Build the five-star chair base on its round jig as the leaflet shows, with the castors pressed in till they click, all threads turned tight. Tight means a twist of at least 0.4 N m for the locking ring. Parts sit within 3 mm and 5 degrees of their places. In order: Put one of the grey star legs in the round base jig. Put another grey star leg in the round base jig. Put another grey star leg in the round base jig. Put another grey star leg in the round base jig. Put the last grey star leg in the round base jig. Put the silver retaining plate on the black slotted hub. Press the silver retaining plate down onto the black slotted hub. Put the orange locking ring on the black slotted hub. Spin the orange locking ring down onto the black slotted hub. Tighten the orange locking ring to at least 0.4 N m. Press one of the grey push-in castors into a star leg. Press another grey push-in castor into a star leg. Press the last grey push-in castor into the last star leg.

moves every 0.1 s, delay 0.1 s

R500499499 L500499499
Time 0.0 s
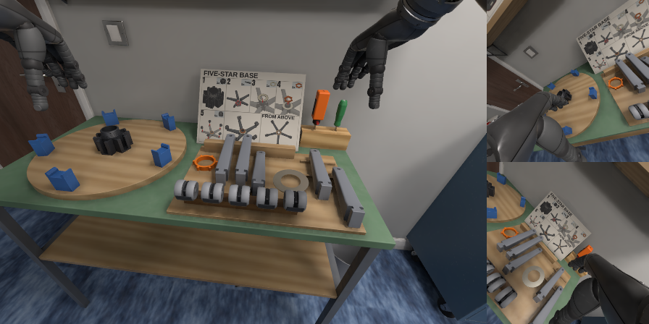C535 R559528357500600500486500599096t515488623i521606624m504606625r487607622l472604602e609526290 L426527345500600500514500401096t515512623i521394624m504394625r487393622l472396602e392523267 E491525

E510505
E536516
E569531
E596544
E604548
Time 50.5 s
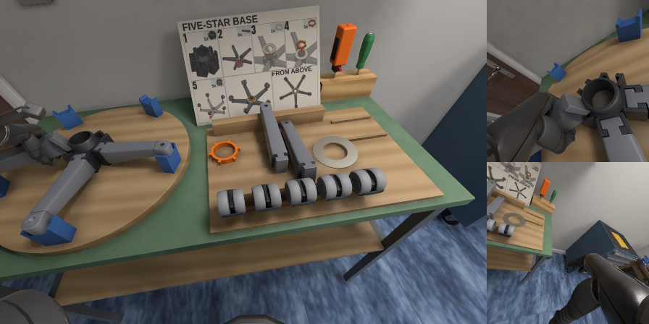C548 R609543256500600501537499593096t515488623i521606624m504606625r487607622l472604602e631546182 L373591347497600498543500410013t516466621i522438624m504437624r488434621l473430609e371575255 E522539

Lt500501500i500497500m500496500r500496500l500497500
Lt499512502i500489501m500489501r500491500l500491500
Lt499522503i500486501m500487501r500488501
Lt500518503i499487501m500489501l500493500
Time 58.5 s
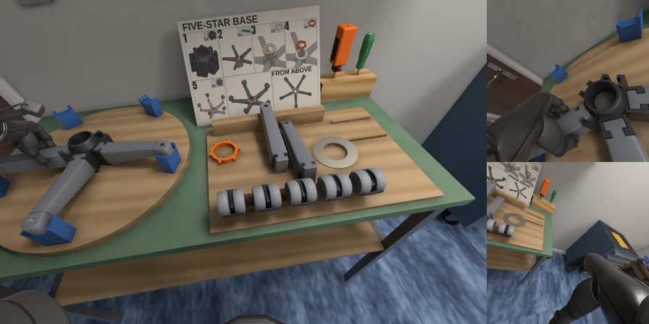C548 R609543256500600500537500593096t515488623i521606624m504606625r487607622l472604602e631546182 L373590347495600498542500409034t516479624i520431626m504430625r488431621l473431609e371573255 E522539

L500501501
hold
hold
L500500500t498485497i500508498m500503499r500502500l501500500
Lt500501500i500501500m500501500r500500499l500500501
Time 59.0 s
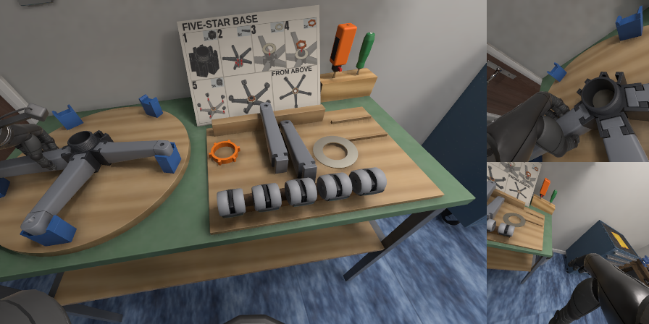C548 R609543256500600500537499593096t515488623i521606624m504606625r487607622l472604602e631546182 L373591347495600498543500410034t516479624i520430626m504430625r488431622l473432609e371574255 E522539

Li500499500m500499500r500499500l500499500
Lt500501500i500498500m500498500r500498500l500498500
Lt500501500i500498500m500497500r500497500l500497500
Lt499502500i500497500m500497500r500497500l500497500
Lt499507500i500492500m500492500r500491500l500490500
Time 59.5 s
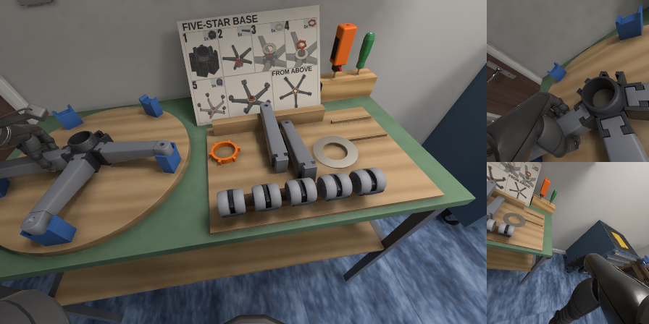C548 R609543256500600500537499593096t515488623i521606624m504606625r487607622l472604602e631546182 L373592347495600498543500410040t516482624i520427626m504427625r487428622l473428609e371574255 E522539

Lt499505500m500494500
Lt499502500l500492500
hold
hold
hold
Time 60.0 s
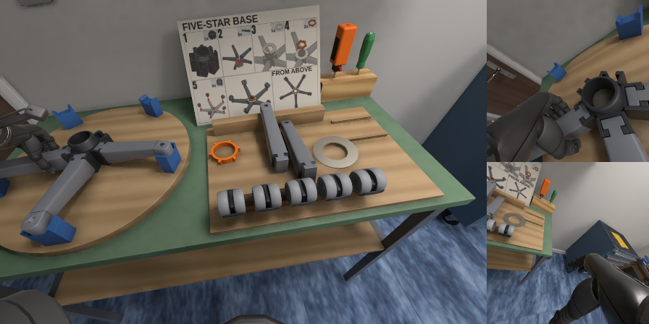C548 R609543256500600500537499593096t515488623i521606624m504606625r487607622l472604602e631546182 L373592347495600498543500409050t515486624i521420626m504421625r487420622l473418609e371574255 E522539

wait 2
L501492501
L501478501
L505463501500502500500
L514453501500505500500e499486520
L528458503500511499500e500488521
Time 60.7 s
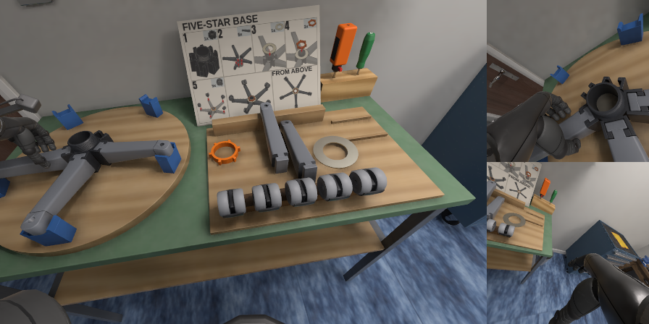C548 R609543256500600500537499593096t515488623i521606624m504606625r487607622l472604602e631546182 L374583347495600498541500409050t515486624i521420626m504421625r487420622l473418609e370570259 E522539

L543474504500516499500e500490516
L552491504500519499500e500493511
L556498505501520499500e501493511
L557499505501521498500e501493511
